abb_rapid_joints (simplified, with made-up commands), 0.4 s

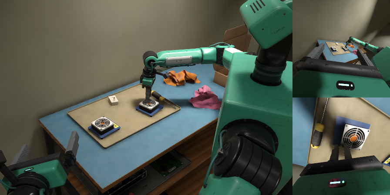R joints 40 71 -49 102 -105 86 -159, 517 -478 61, -1 1 -100, -9 100 1, 17. L joints 23 39 25 113 -64 85 -13, 499 350 415, 35 -93 -7, -88 -35 33, 110. Torso joints 645. Base. Camera 163 742 853, 24 -81 -53, -95 -32 5
T_ROB_R: MoveAbsJ [40.2,70.6,-49.1,101.6,-105.5,86.1,-159.3], v10, fine, tool0;
T_ROB_R: g_MoveTo 17.4;
T_ROB_L: MoveAbsJ [23.2,39.1,25.0,112.8,-64.1,85.3,-13.5], v10, fine, tool0;
T_ROB_L: g_MoveTo 110.0;
Set_torso [645.4];
Set_base [0.0,0.0,0.0];

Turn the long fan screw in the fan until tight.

T_ROB_R: MoveAbsJ [40.3,70.4,-49.1,101.2,-105.5,86.3,-159.4], v10, fine, tool0;
T_ROB_R: g_MoveTo 7.4;
Set_base [-0.1,-0.2,0.0];
